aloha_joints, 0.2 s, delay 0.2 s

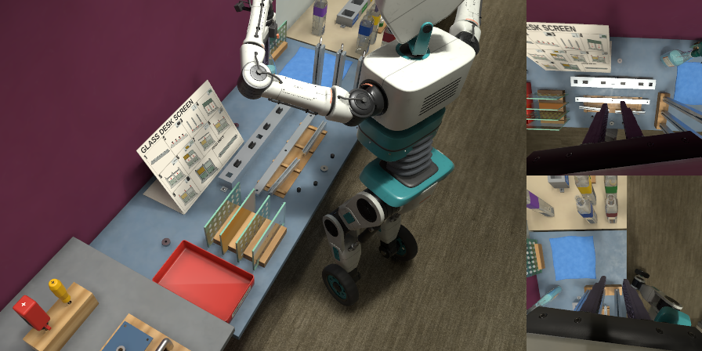R joints 120 54 -94 96 -70 108 -60, 439 -292 1118, 0 1 -100, -97 -25 0, 39. L joints 119 52 -93 95 110 -109 80, 442 288 1120, 0 0 -100, 57 -82 0, 28. Torso joints 354. Base. Camera -623 1064 2108, 52 -37 -77, -59 -80 -1
[2.076, 0.915, -1.618, 1.651, 1.918, -1.896, 1.393, 0.22, 2.094, 0.935, -1.642, 1.668, -1.214, 1.882, -1.046, 0.30, 0.354, 0.000, 0.000, 0.000]

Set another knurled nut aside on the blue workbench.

[2.077, 0.921, -1.617, 1.657, 1.918, -1.894, 1.393, 0.22, 2.094, 0.930, -1.643, 1.665, -1.214, 1.883, -1.045, 0.30, 0.354, 0.000, 0.000, -0.106]
